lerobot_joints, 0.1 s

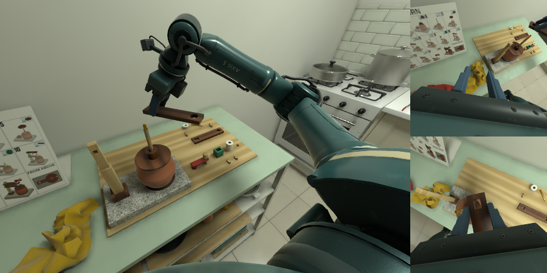R joints 83 43 -57 103 -99 90 17, 524 -151 297, 38 31 -87, 63 -78 0, 39. L joints 67 78 -23 124 -77 85 12, 400 279 390, 57 -40 -71, -58 -82 0, 36. Torso joints 441. Base. Head -32 39. Camera 102 -46 520, 66 -42 -63, -53 -84 0
{"right_j1.pos": 82.7, "right_j2.pos": 43.3, "right_j3.pos": -57.3, "right_j4.pos": 102.7, "right_j5.pos": -98.5, "right_j6.pos": 89.8, "right_j7.pos": 17.0, "right_grip.pos": 36, "left_j1.pos": 66.7, "left_j2.pos": 78.4, "left_j3.pos": -23.0, "left_j4.pos": 123.9, "left_j5.pos": -77.1, "left_j6.pos": 85.0, "left_j7.pos": 12.2, "left_grip.pos": 33, "t1.pos": 440.8, "forward.pos": 0.0, "left.pos": 0.0, "turn_left.pos": 0.0, "pan.pos": -32.3, "tilt.pos": 38.7}

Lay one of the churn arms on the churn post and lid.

{"right_j1.pos": 84.2, "right_j2.pos": 38.6, "right_j3.pos": -56.1, "right_j4.pos": 98.3, "right_j5.pos": -92.4, "right_j6.pos": 90.9, "right_j7.pos": 3.9, "right_grip.pos": 27, "left_j1.pos": 66.7, "left_j2.pos": 78.4, "left_j3.pos": -23.0, "left_j4.pos": 123.8, "left_j5.pos": -77.1, "left_j6.pos": 84.9, "left_j7.pos": 12.2, "left_grip.pos": 33, "t1.pos": 440.8, "forward.pos": -0.1, "left.pos": -0.1, "turn_left.pos": 0.0, "pan.pos": -32.3, "tilt.pos": 38.7}
